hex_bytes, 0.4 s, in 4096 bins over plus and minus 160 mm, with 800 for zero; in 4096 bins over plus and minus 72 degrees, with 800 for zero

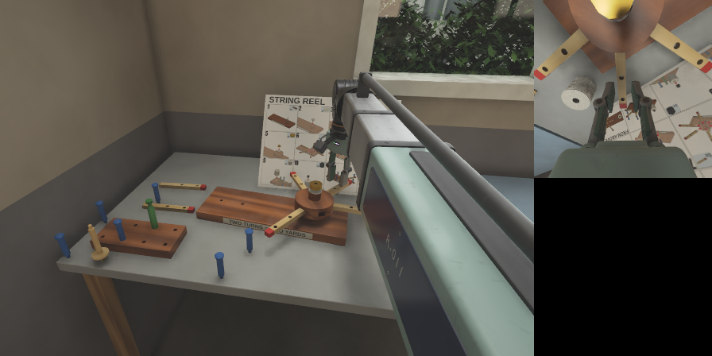R 195 395 703, 0 100 0, -70 0 72, 27. Base. Camera 494, 0 49 87, 100 0 0

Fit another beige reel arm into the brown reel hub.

AAABFA7897FF8058C2AF2800800800
